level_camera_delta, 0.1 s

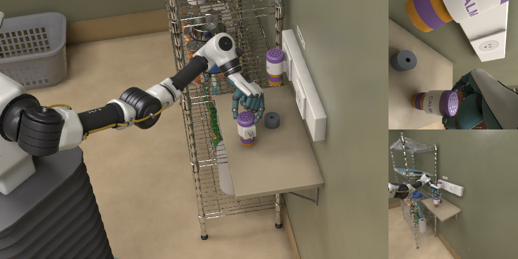R 37 1344 1387, -18 87 -45, 91 -3 -42, 32, tips 12 13 124, 16 75 125, 6 45 62, -10 43 56, -22 42 51. Base. Camera 1457, -6 70 71, 100 9 0

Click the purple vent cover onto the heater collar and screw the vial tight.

R500498500500500500485t503526496i502476494m500500500r500499500l500500500 B500500500
